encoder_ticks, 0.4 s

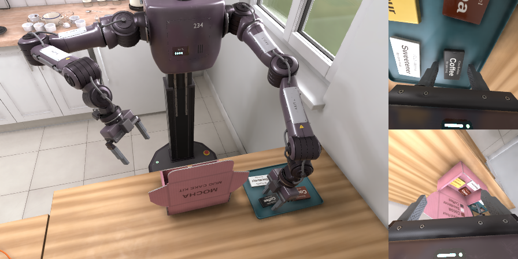R joints 56 83 -51 124 -68 5 81, 448 -257 215, 31 37 -87, -76 64 0, 110. L joints 78 14 -104 28 -66 22 23, 644 191 19, 1 -24 -97, 100 7 0, 58. Torso joints 811. Base. Camera 989 -203 849, -66 18 -73, 24 97 2
2685,2995,1468,3460,1278,2102,2968,110,2935,2210,864,2372,1297,2296,2306,58,811,0,0,2048

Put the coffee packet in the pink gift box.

2685,2995,1468,3460,1278,2102,2968,110,2934,2202,857,2358,1296,2304,2303,32,811,0,0,2048
